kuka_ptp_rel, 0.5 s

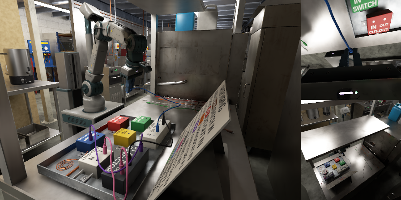R joints 10 20 -18 90 6 92 -20, 450 -164 187, -31 17 -94, -17 -98 -12, 11. Torso joints 438. Base. Camera 865 -839 356, -39 88 -28, 91 41 1

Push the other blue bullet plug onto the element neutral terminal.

PTP_REL {A1 10.50, A2 4.15, A3 -1.60, A4 -15.47, A5 4.53, A6 0.61, A7 -12.41}
GRIP(0.0)
